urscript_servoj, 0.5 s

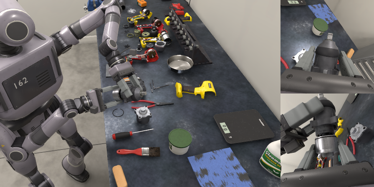R joints 32 -10 -43 101 -147 44 47, 452 187 154, 44 89 -7, 46 -29 -84, 54. L joints -46 128 55 120 -114 47 89, 528 204 198, 77 -21 -60, -1 -95 32, 63. Torso joints 340. Camera 990 -399 876, -43 60 -67, 82 58 0
servoj([0.5664, -0.1664, -0.7578, 1.7565, -2.5717, 0.7625, 0.8228]) # right
rq_move(108) # right
servoj([-0.8049, 2.2256, 0.9661, 2.0883, -1.9895, 0.8127, 1.5486]) # left
rq_move(84) # left
set_torso([0.340])

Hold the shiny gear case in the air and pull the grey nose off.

servoj([0.5648, -0.1653, -0.7588, 1.7583, -2.5727, 0.7570, 0.8204]) # right
rq_move(147) # right
servoj([-0.8007, 2.2207, 0.9686, 2.0977, -2.0018, 0.8153, 1.5590]) # left
rq_move(121) # left
